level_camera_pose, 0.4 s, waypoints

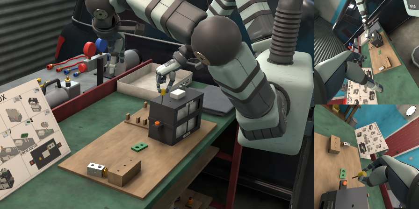R 55 610 1488, -8 100 -2, -96 -9 -26, 7, tips 13 25 105, 13 51 105, 5 38 53, -8 36 47. L -82 367 1039, 1 100 1, -12 1 -99, 81, tips 13 10 103, 18 -89 104, 3 -89 105, -11 -90 102. Camera 859, 2 41 91, 100 -6 0
R514653622492600498404491474007t500500500i500500500m500500500r500500500 L480592510501600501488501401081t500500500i500500500m500500500r500500500

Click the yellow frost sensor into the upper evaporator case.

R522654638492600501401492509000t502509497i501493497
